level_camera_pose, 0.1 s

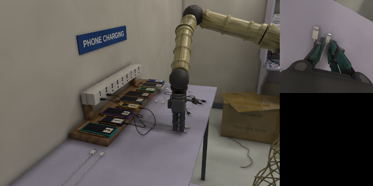R 154 526 903, 0 100 0, -30 0 -95, 20. Base. Camera 1356, -2 36 93, 100 5 0
R538632476500600500470500405020 B500500500

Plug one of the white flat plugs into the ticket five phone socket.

R538634476500600500467500406020
